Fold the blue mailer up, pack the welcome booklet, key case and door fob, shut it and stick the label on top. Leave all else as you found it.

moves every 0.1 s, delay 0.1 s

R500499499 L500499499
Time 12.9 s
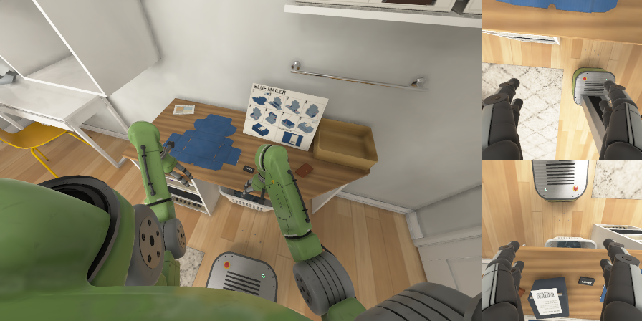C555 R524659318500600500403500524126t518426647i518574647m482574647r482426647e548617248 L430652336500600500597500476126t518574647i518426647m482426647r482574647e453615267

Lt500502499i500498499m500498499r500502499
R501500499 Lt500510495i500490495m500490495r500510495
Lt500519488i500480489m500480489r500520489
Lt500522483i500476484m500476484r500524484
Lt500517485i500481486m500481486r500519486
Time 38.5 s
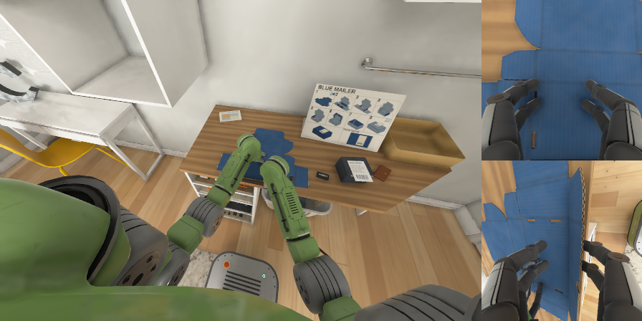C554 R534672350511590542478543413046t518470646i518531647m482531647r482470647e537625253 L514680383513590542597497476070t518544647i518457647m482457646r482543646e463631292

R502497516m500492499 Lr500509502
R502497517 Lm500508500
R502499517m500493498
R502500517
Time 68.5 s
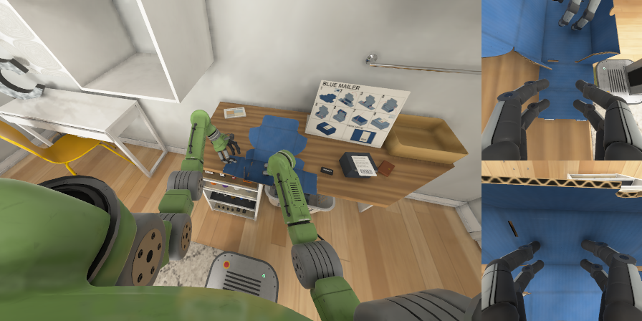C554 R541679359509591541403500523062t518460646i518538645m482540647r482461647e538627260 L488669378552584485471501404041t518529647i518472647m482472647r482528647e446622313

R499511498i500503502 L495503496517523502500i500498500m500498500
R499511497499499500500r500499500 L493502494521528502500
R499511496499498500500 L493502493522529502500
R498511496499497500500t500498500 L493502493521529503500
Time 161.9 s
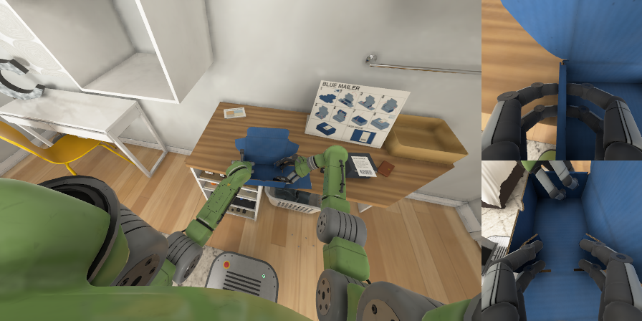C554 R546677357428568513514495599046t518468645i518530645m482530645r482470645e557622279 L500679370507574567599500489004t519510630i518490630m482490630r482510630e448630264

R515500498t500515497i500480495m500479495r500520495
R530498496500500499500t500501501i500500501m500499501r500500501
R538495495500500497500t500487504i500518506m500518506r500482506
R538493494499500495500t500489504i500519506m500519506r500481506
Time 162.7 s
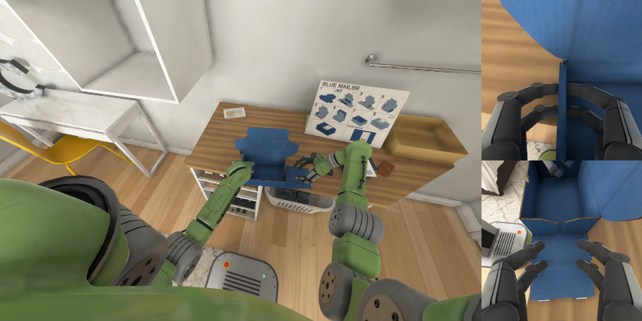C554 R568673355436575513514495599054t518465647i518535647m482535647r482465647e564616280 L500679370507574567599500489004t519510630i518490630m482490630r482510630e448630264

Rr500499500
R498500498 L498500500500500500500
R503498498500500498500 L498500500
R509496499499500494500 L498501501
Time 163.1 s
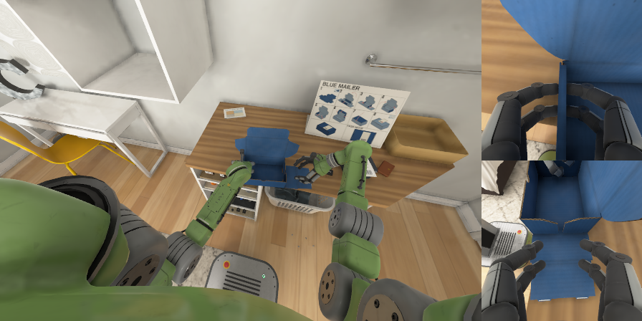C554 R568672355437576513514495599056t518464647i518536647m482536647r482464647e564616280 L500678370507574567599500489004t519510630i518490630m482490630r482510630e448630263

R515492499498500489500
R520488497498500486500
R515490497498500489500
R506496498
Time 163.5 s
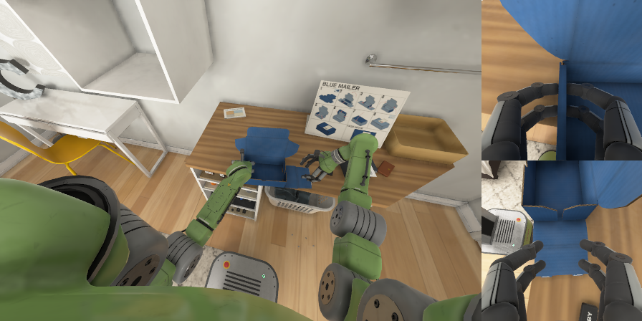C554 R577668354450586511513495599056t518464647i518536647m482536647r482464647e564613280 L500678370507574567599500489004t519510630i518490630m482490630r482510630e448630264

R500500499500500498500
R498501499 L498502501
hold
hold
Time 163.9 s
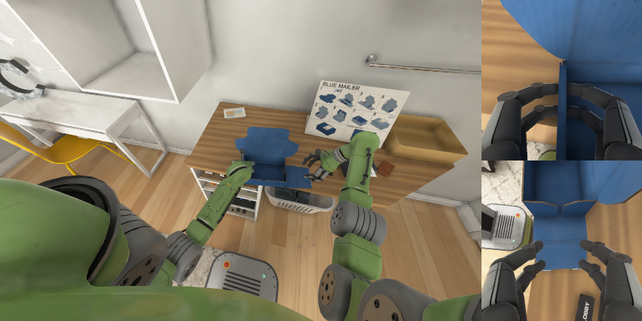C554 R577668354451586511513494599056t518464647i518536647m482536647r482464647e564613280 L500678371507574567599500489004t519510630i518490630m482490630r482510630e448630264

hold
hold
R497501499
hold
R497501499
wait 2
Rt500499500m500501500r500499500
Rt500492502i500508502m500508502r500492502
Rt500482503i500521503m500521503r500479503
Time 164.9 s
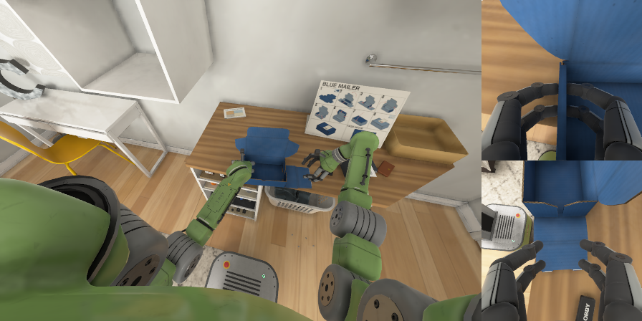C554 R577668354451586511513494599060t518462647i518538647m482538648r482462647e564614280 L500678371507574567599500490004t519510630i518490630m482490630r482510630e448630264

Rt500471501i500530501m500528501r500470501
Rt500472498i500529497m500529497r500471497
Rt500483498i500519497r500481497
Rt500491498
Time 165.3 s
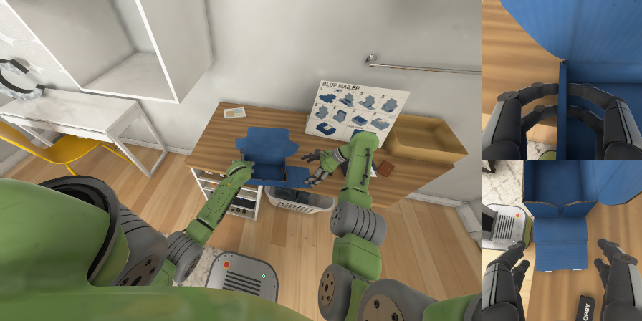C554 R577668354451586511513494599125t518430648i518571647m482570647r482429647e564614280 L500678371507574567599500490004t519510630i518490630m482490630r482510630e448630264

Rt500495499i500503499m500504499r500497499
Lt499489492i501520486m501519487r501480485
R498501499498502500500t500508500i500496500m500495500r500504500
R499500499494511502500t500513500i500491500m500489500r500509500
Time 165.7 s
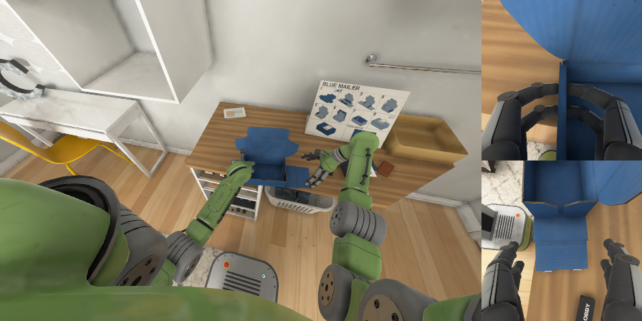C554 R577668354451586511514496599126t518427647i518573647m482573647r482427647e564613280 L500678371507574567599500490004t518510630i518490630m482490630r482510630e448630264

R500500499490519503500i500488500m500488500r500512500
R501500498488522504500t500508500i500489500m500489500r500511500
R501500498488522504500t500506500i500489500m500488500r500511500
R501499499488522504500t500505500i500489500m500488500r500511500
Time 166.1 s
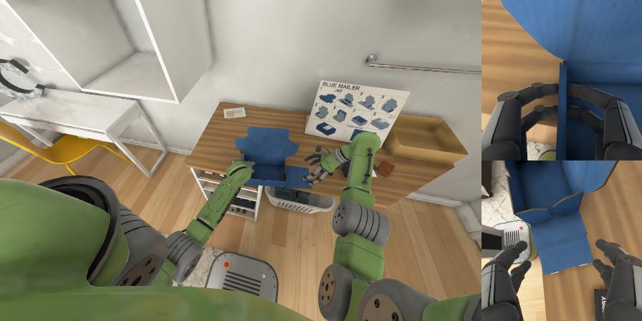C554 R578668354450585512544513589101t518441647i518558647m482557647r482442647e565611280 L500678371507574567599500490004t518510630i518490630m482490630r482510630e448630264

R501500499488522504500t500505500i500489500m500488500r500511500
R501499499489522503500t500506499i500489499m500488496r500511499e518497500
R500500498489522503500t500508500i500489495m500488492r500511495e517502499
R500500498488522504500t500508500i500488490m500487486r500512490
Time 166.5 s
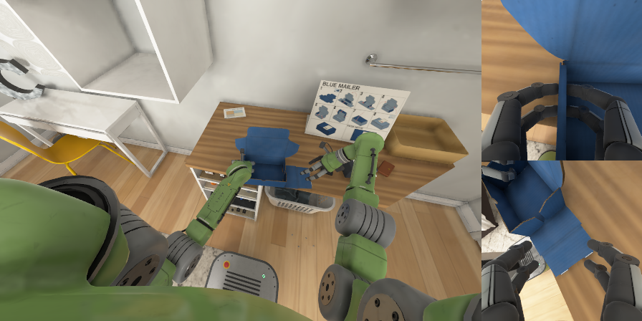C554 R579667354449585514569530566079t518449647i518544645m482541643r482456645e565609279 L500678371507574567599500490004t518510630i518490630m482490630r482510630e448630264

R500499498488522504500t500509498i500487485m500489488r500513485e518497501
R500499499489522504500t500509494i500491488m500497493r500509488
R500500499489522504500t500509491i500497494m500498497r500503494
R501500499488522504500t500509488i500499498r500501498
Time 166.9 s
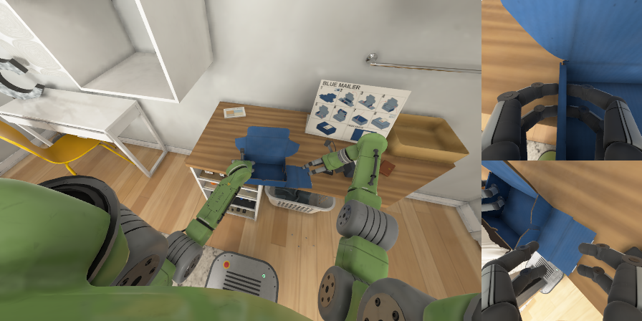C554 R580666354449584517583544533054t518461641i518531631m482532631r482469631e566608278 L500677371507574567599500490004t518510630i518490630m482490630r482510630e448630264

R501501498488521503500t500511493i500497498m500496498r500503498
R500500498488521503500t500498502i500499500m500499500r500501500
R499500498490519503500t500499500
R499501498494511502500t500501495
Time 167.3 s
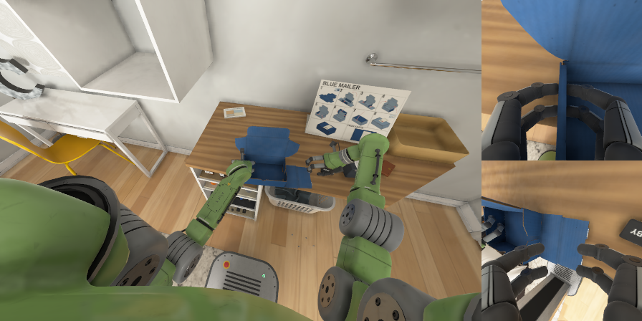C554 R581666354450584518586552498049t518465637i518530630m482530631r482470630e566605277 L500677371507574567599500490004t518510630i518490630m482490630r482510630e448630264

R498501499t500505495i500498500m500498500r500502500
Rt500507497i500489496m500489496r500511496
Rt500502499i500501500m500501500r500499500
Rt500500499i500503501r500497501
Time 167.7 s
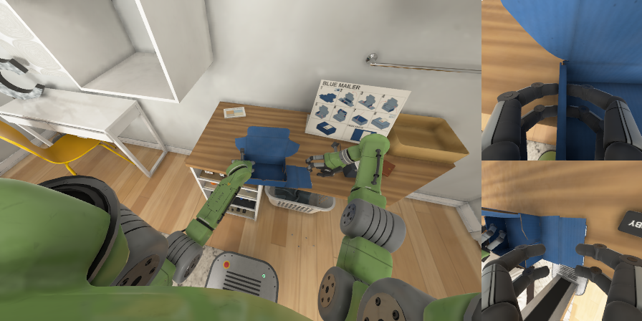C554 R581666354450584518585552494036t518472631i518524629m482524629r482476629e566604277 L500677371507574567599500490004t518510630i518490630m482490630r482510630e448630264

R498503499m500506502 L497502500499501499500
R498511499500500499500 L497502500499501497500
R498519499 L496502500499500495500
R498522499500500499500 L496502501499500494500
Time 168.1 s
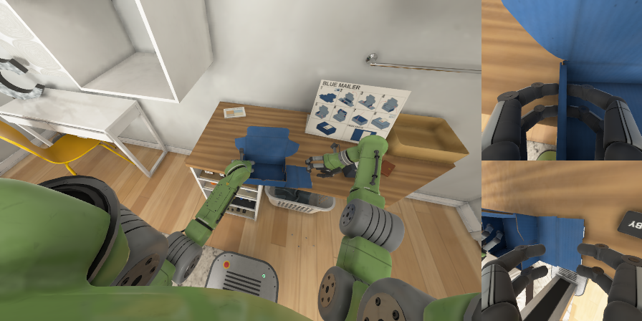C554 R581670354450585518585552494043t518470631i518530631m482530631r482471631e566606278 L500677370510574567599497489004t518511630i518490630m482490630r482510630e448630263

R499522499 L496501501499500494500
R498522499500500499500 L495502500499501495500
R496519499 L496502500499501495500
R489510500
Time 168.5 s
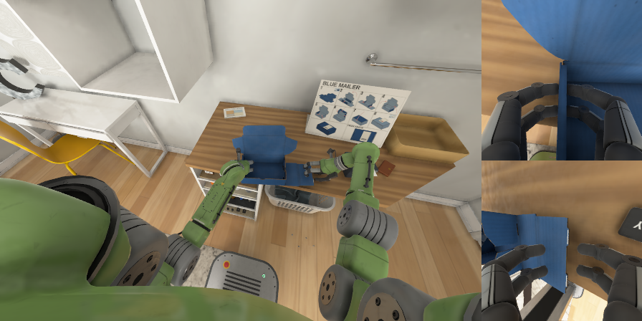C554 R581679354450585518586551495043t518470631i518530631m482530631r482470631e566610279 L499677371516573566599489489004t518511630i518490630m482490630r482510630e447630262

R482503501
R480500501
R482499500500500499500 L498502500500500501500
R489496501 L499502500500500505500
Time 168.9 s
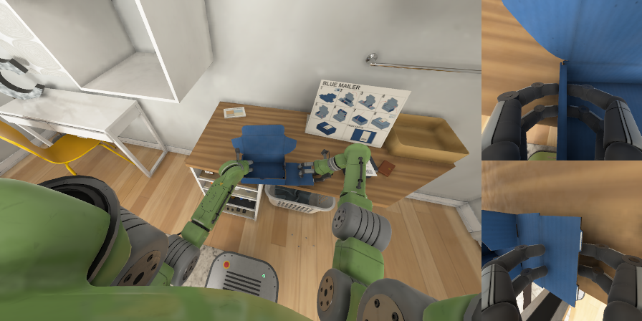C554 R575680355451585518586550494043t518470631i518530631m482530631r482470631e563611277 L499677371515573566599489489004t518511630i518490630m482490630r482510630e447630262

R495493501 L501502500500500509500
R497489500500500499500 L502501500501500510500
R495485501500500497500 L501501500501501509500
R492481501499501495500 L499502500500501506500
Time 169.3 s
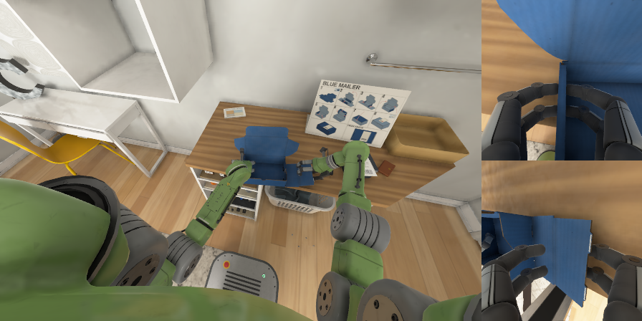C554 R573675356453586519587549494044t518470631i518530631m482530631r482470631e561609277 L500677371506573568599502489004t518510629i518490630m482490630r482511630e448630264

R489480502499501494500
R486481504501501492500i500499499
R484482505502501491500
R482484502502501493500
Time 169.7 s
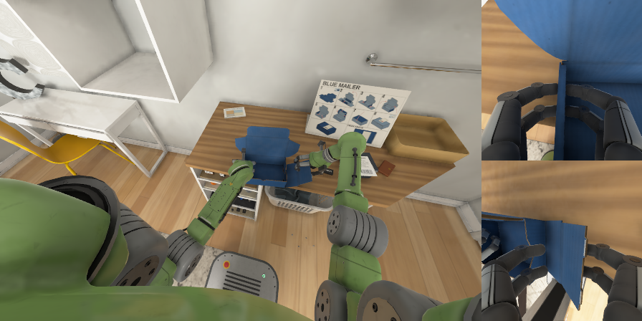C554 R569666357464591521592539493045t518470631i518531631m482530631r482470631e556607274 L500677371504574567599504490004t518510629i518490630m482490630r482511630e449630264

R481485500502500495500i500498499
R480486498501500495500
R479487497501501495500
R474488497504501495500
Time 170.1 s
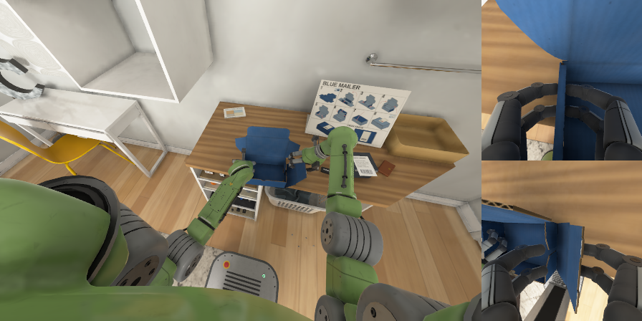C554 R561660357471593524595532493045t518470631i518531631m482530631r482470631e550606269 L500677371504574567599504489004t518510629i518490630m482490630r482510630e449630264

R470490496505501495500i500498499
R466494497503501495500
R465498498501501495500
R467502500500500495500
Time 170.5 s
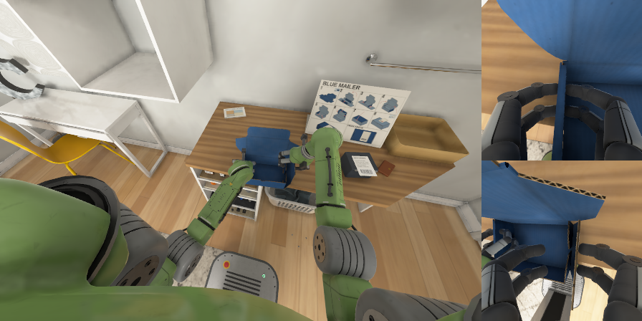C554 R548656356479593530597524493044t518470631i518530630m482530631r482470631e544608264 L500677371504574568599504489004t518510629i518490630m482490630r482510630e449630265

R469507501499500496500i500498500
R472511502499501496500i500500501m500499499
R476516502499501496500
R481520502 L498501500t501489494m500520486r500480486
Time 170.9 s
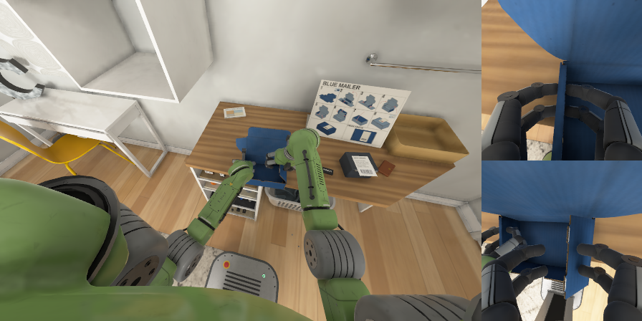C554 R537660356486595529598517492043t518470631i518529631m482533631r482470631e540609263 L500677371504574568599505488004t518510629i518490630m482489630r482510630e449630264

R489514502t500505500i500496500m500499500r500504500 L498501500499499499500
R505490500500500501500t500506500i500495500m500500501r500505500 L497501500499499496500
R520468498i500495500r500505500 L497501501499500495500
R532463495500500503500i500496500r500504500
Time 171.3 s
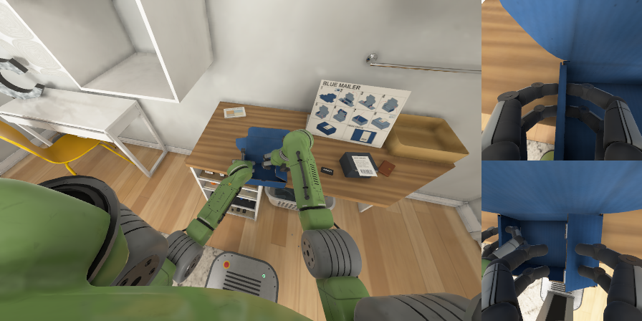C554 R539656356485594529598518492034t518476631i518525631m482532631r482475631e541608263 L500677371507574567599500489004t519511630i518490630m482490630r482511630e449630264

R539471494500499504500t500499500i500499500m500499500r500501500
R546484494500499504500t500500499i500495498m500493498r500505498
R551495495500499504500t500502498i500493497m500491497r500507497
R552501495500499504500t500504498i500492497m500491497r500508497
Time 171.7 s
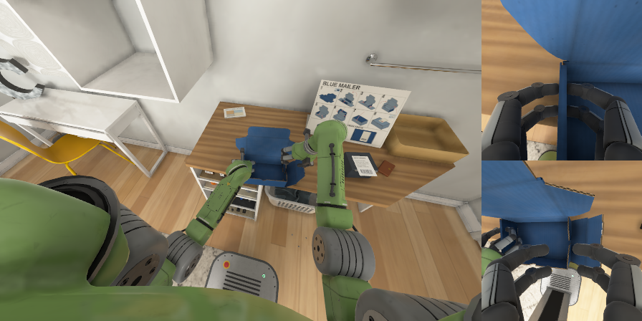C554 R559648354479593530597524493028t518476630i518520629m482527630r482480629e547607264 L500677371508574567599500489004t519511630i518490630m482490630r482511630e449630264

R545503495500500503500t500501501i500503502m500499501r500497502 L497502500
R525502497500500502500t500499501i500503502m500499501r500498502
Rt500499501i500505502m500499502r500495502
hold
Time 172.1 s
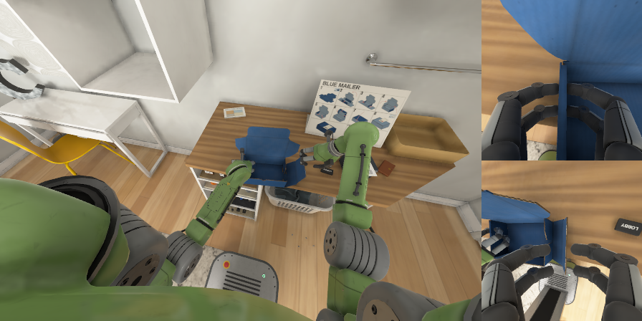C554 R571648353475592530596529494028t518477630i518521630m482524630r482479630e552606265 L500677371507574567599500489004t519511630i518490630m482490630r482511630e448630264

hold
hold
Ri500501500
R499502500
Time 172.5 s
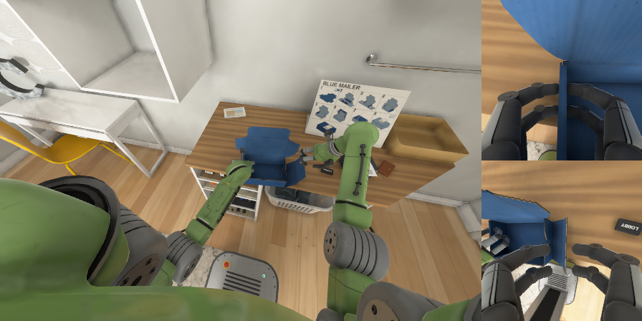C554 R571648353475592530596528494029t518477630i518522630m482523631r482478630e552606265 L500677371507574567599500489004t519511630i518490630m482490630r482511630e449630264

R499502501
hold
hold
R517508499499500505500 Le509492509
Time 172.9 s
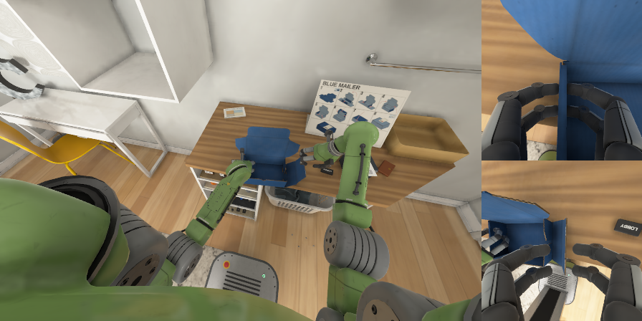C554 R571648353475592530596528494030t518477630i518523630m482523631r482478630e552606265 L500677371507574567599500489004t519511630i518490630m482490630r482511630e448630264

R533516499499499510500e537503514 Le509491508
R526527501500499510500
R510537503501499508500
R499539505502499507500
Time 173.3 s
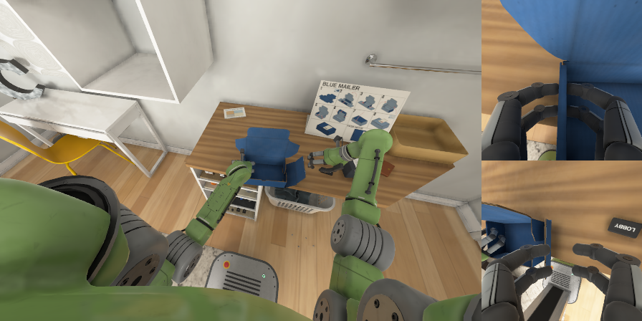C554 R581660354462588529591541495030t518477630i518523630m482523631r482478630e559610270 L500678371507574567599500489004t519511630i518490630m482490630r482511630e448629264

R493538504502499508500
R484529504502499510500
R475518505502499512500
R469509505502499514500
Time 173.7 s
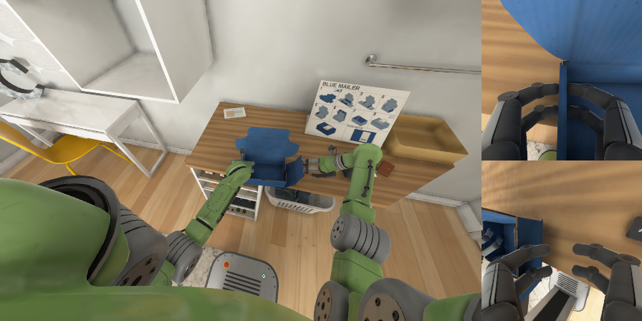C554 R575672356448580530583555498030t518477630i518523630m482523631r482478630e562614272 L500678371507574567599500489004t519511630i518490630m482490630r482511630e448629264

R467504505503499515500
R469502504504499516500
R472501503506499516500
R475500502507500512500r500499500
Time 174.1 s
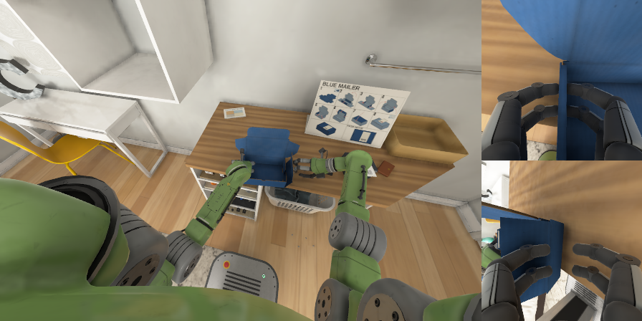C554 R562672358430563533568573503030t518477630i518523630m482523631r482478630e562616273 L500678371507574567599500489004t519511630i518490630m482490630r482511630e448629264

R476498502507502506500
R477496502505502501500
R479495502504502497500r500499501
R481496502503503493500
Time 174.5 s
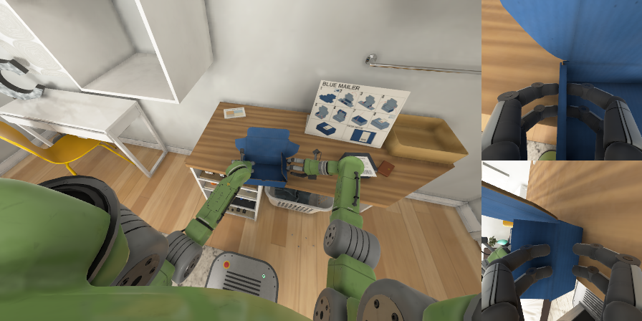C554 R554670360429558540566575508030t518477630i518523630m482523631r482479629e557619268 L500678371507574567599500489004t519511630i518490630m482490630r482510630e448629264

R484499502502504492500r500497502
R488501502501502495500r500494504
hold
Rr500493505 Lt499489492
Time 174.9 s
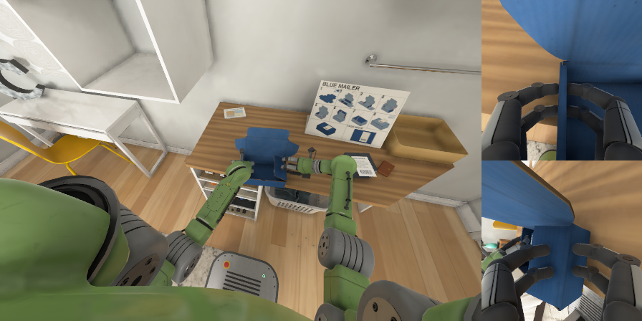C554 R550668361435562544571570508030t518477630i518523630m482523631r482479629e554620265 L500678371507574567599500489004t519511630i518490630m482490630r482510630e449629264

hold
hold
hold
hold
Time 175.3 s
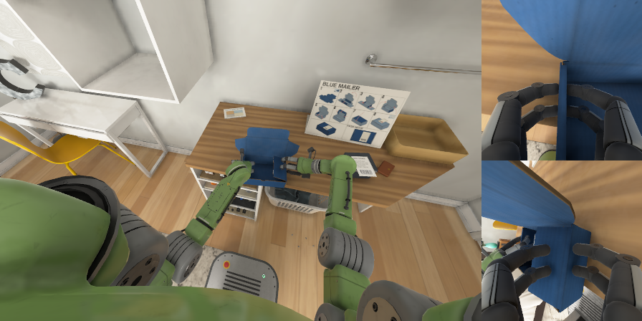C554 R550669361435562544571570508030t518477630i518523630m482523631r482475631e554620265 L500678371507574567599500489004t518511630i518490630m482490630r482510630e448629264

R497504499499502493500
R496505499498503487500
R495506499498504485500r500499501
R495507499498504484500r500500501
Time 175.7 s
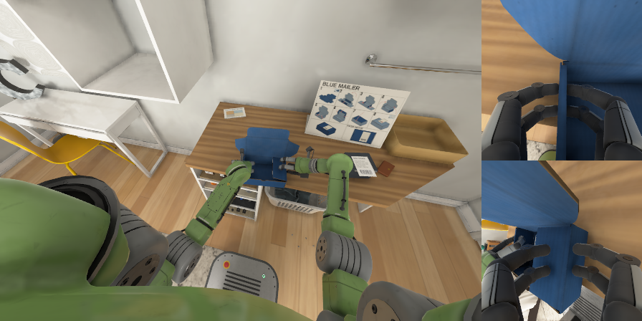C554 R550670361446571545581559504030t518477630i518523630m482523631r482474632e550620262 L500678371507574567599500489004t518511630i518490630m482490630r482510630e448629264

R494508501500505481500
R494509503502507477500r500501501
R495510504503508473500r500502500
R496511505504508473500
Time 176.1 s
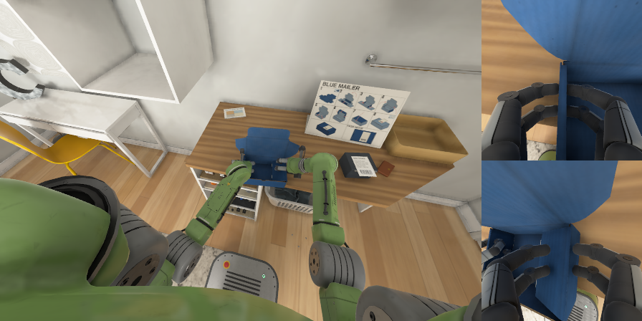C554 R549672362475582551595530497030t518477630i518523630m482523631r482474632e544621256 L500678371507574567599500489004t518511630i518490630m482490630r482510630e449629264

R497513505506507478500r500503500
R498514504507506485500r500503500
R499511503504503492500
Rr500503499
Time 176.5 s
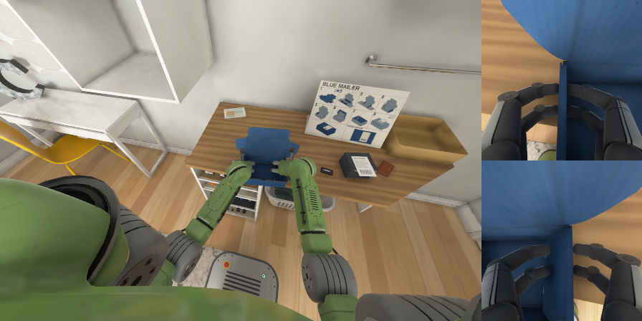C554 R549676364498581559599509491030t518477630i518523630m482524631r482475632e541624252 L500678371507574567599500489004t518511630i518490630m482490630r482511630e449629264

Rr500503499
hold
R499504500t500502500i500497500r500502499
R500507501502500500500t500504500i500495500r500501499
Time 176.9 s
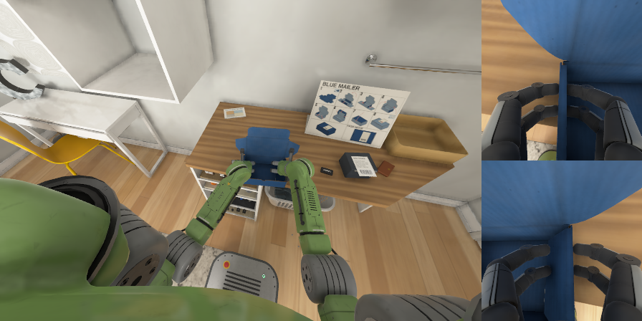C554 R549676364498581559599508491029t518478630i518523630m482524631r482476631e541625252 L500678371507574567599500489004t518511630i518490630m482490630r482511630e449629264

R501510502503500500500i500500501
R501511501502500499500t500503500i500501500
R501509501500501498500t500502500r500501500
R501506500499501497500t500502500r500501500
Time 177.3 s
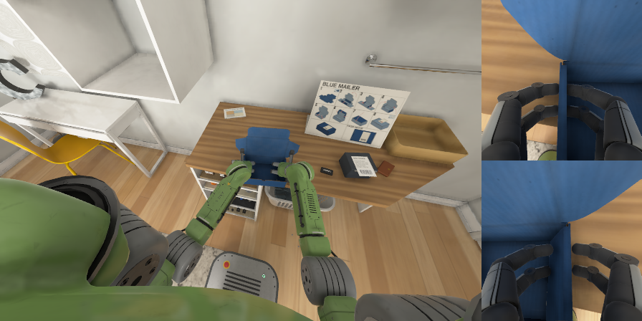C554 R550679365499579562599508491025t518482630i518522631m482523631r482475630e541626251 L500678371507574567599500489004t518511630i518490630m482490630r482511630e449629264

R501503500499501496500t500502500r500501500
R501503500499502494500t500502500r500501500
R500502500499502493500r500501500
R499502500499502493500t500501498i500493497m500493497r500506497
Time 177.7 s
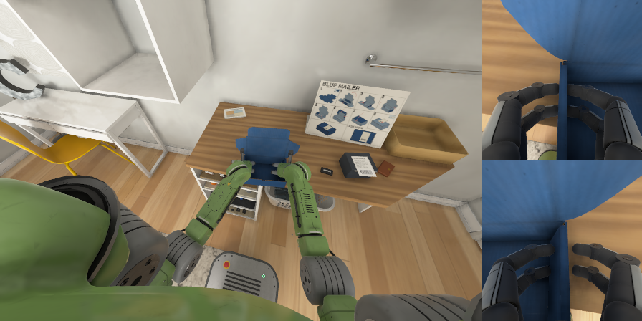C554 R552680365506579561599501489024t518483630i518523631m482523631r482475631e541626252 L500678371507574567599500489004t518511630i518490630m482490630r482511630e449629264

R499502500499502494500t500509494i500481490m500481490r500519491
R499502500499502495500t500516489i500472482m500472482r500530482
R499501500499502495500t500516489i500475483m500476483r500530480
R499501500t500514491i500477485m500479486r500526484
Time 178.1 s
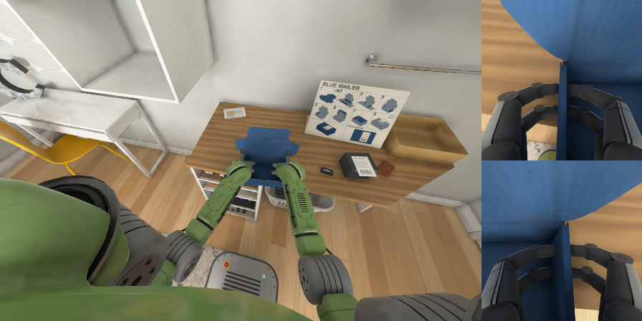C554 R552680365515579560599493486006t518489626i518511625m482511625r482489624e540626252 L500678371507574567599500489004t518511630i518490630m482490630r482511630e449629264

Rt500515493i500478488m500479489r500517493
Ri500478487m500479488
Rt500515491i500478485m500479486r500517491 Lt501488492i499519487m499519487r499480486
R497502501t500515489i500477482m500478483r500518489
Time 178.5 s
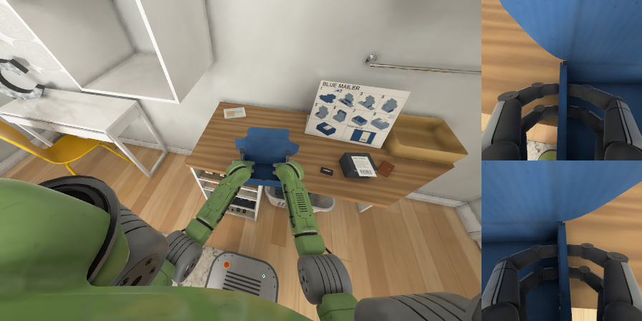C554 R552679365515578560599492485005t518490628i518511628m482510628r482489627e540626252 L500678371507574567599500489004t518511630i518490630m482490630r482511630e449629264

R497506501500500498500
R497510500499500497500
R497514499499501496500
R497516499499501496500
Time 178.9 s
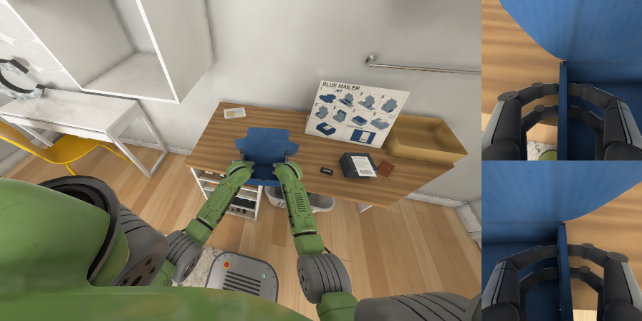C554 R553680366518577561598490484005t518490628i518511628m482511627r482489626e540627253 L500678371507574567599500489004t519511630i518490630m482490630r482511630e449629265

R497511499498499499500i500477483m500478484r500520487
R498506499498498501500t501511493i500482488m500483489r500516491
R498505499t500504498i500493497m500493497r500506498
Rt500499500i500500501m500499500r500501500
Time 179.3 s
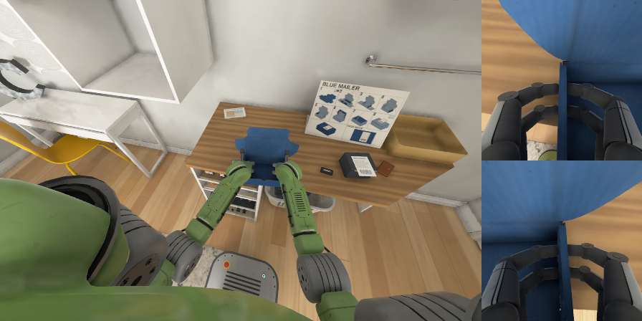C554 R552680365517578560598491485005t518490628i518511628m482511627r482489626e540627253 L500678371507574567599500489004t519511630i518490630m482490630r482511630e449629264

Rt500498500i500501500m500501500r500499500
Rt500497500i500502500m500502500r500498500
hold
R497501500500500500500
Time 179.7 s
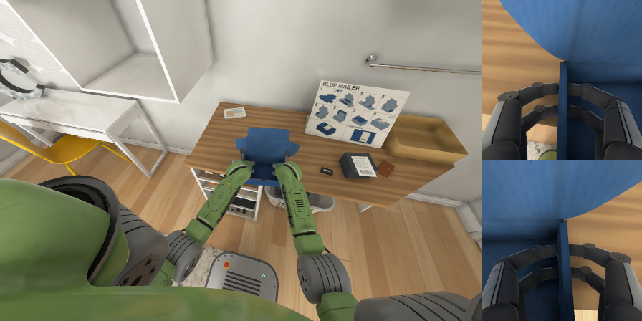C554 R552681365517578560598490485011t518487628i518514629m482513628r482487626e539627252 L500678371507574567599500489004t519511630i518490630m482490630r482511630e449629264

hold
R498500501500500501500r500502500
R498496501503499503500i500498499
R498490500506498504500m500499499
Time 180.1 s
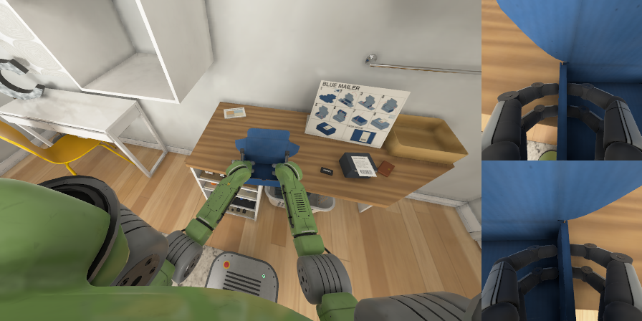C554 R552680365515577562599492486012t518487628i518515629m482513628r482488626e540627251 L500678371507574567599500489004t519511630i518490630m482490630r482511630e449629264

R498488500508497505500
R499488501508497506500r500500499
R498488501508497506500
R498489501508498506500
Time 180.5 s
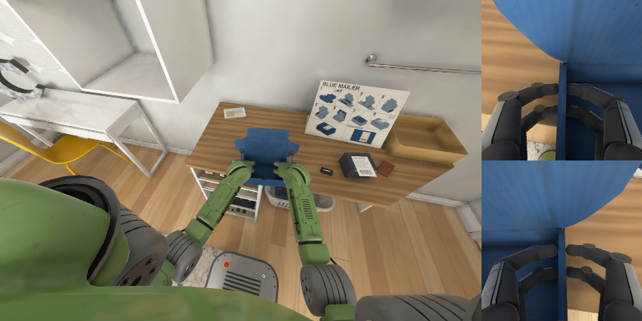C554 R552673365506570571599503490010t518487628i518513628m482513627r482488626e541627246 L500678371508574567599500489004t519510630i518490630m482490630r482511630e449629264

R498495500
R498500500501499501500r500501500
hold
hold
